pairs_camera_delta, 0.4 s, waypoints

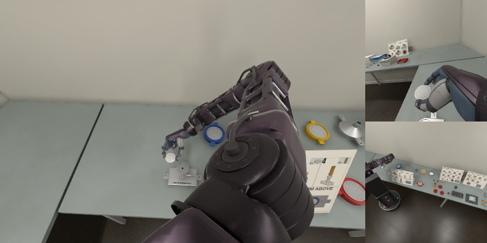R -46 133 656, -19 98 1, -97 -19 15, 23, tips 12 15 104, 13 62 105, 5 38 53, -8 36 47, -18 35 43. Base. Head -52 53. Camera 1643, 0 -60 -80

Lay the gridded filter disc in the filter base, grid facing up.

position x=+1 y=+24 z=+37 rotation rx=+0.5 ry=+0.3 rz=+0.4 grip=-15 thumb thumb_x=-1 thumb_y=+11 thumb_z=-2 index index_x=+1 index_y=-11 index_z=-2 middle middle_x=+0 middle_y=+0 middle_z=+0 ring ring_x=+0 ring_y=+0 ring_z=+0 little little_x=+0 little_y=+0 little_z=+0 | base forward=+0 left=+0 turn_left=+0.0 | head pan=+0.3 tilt=-0.1
